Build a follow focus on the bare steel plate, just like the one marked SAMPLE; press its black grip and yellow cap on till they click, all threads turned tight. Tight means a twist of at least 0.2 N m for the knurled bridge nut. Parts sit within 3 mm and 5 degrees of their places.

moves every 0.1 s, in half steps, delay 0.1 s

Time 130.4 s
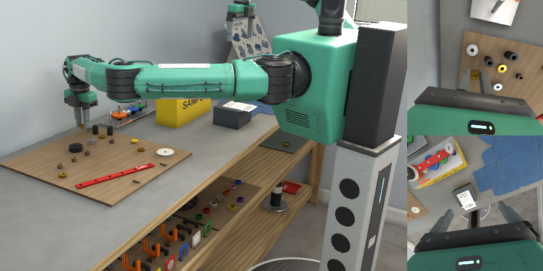C522 R536579695500600500570500572110e619539737 L398647630500600500587500450023e450582552

L554454579e501486554
L558464581e501488562
L559468583e505484564
L558470581
L556478578
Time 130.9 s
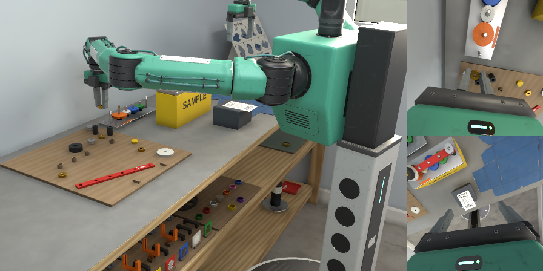C522 R536579695500600500570501572110e619539737 L412636651500600500587500451023e450578566

L550492570
L535514546
L517526522
L508520507
L503506500
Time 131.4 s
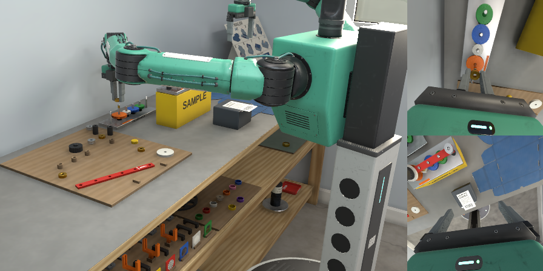C522 R536579695500600499569501572110e619539737 L423636667500600500587500451023e452579578

hold
hold
hold
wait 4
L502498496
hold
